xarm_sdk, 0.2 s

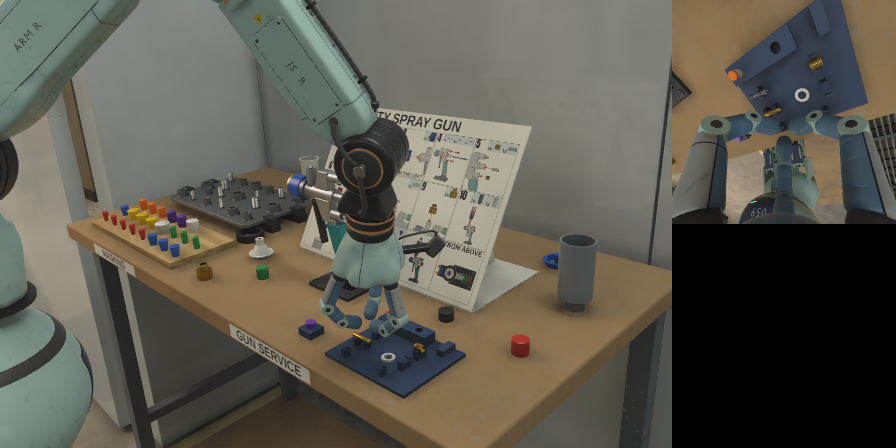R 353 -289 834, 7 17 -98, -86 -49 -15, 14, tips 0 -15 133, 13 7 132, -13 8 132. Base. Camera -167 -835 1268, 62 70 -35, 73 -68 -7
arm.set_servo_cartesian([352.7, -289.3, 834.4, -171.6, 6.7, -59.6])
arm.set_gripper_position(86)
arm.move_thumb(0.0, -15.3, 132.9)
arm.move_index(13.1, 7.2, 132.2)
arm.move_middle(-13.0, 7.8, 132.3)
base.move(0.0, 0.0, 0.0)

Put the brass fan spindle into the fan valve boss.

arm.set_servo_cartesian([352.6, -290.4, 831.4, -171.8, 6.5, -59.6])
arm.set_gripper_position(88)
arm.move_thumb(0.0, -15.4, 132.9)
arm.move_index(13.5, 7.3, 132.4)
arm.move_middle(-13.2, 8.2, 132.6)
base.move(0.0, 0.1, 0.0)
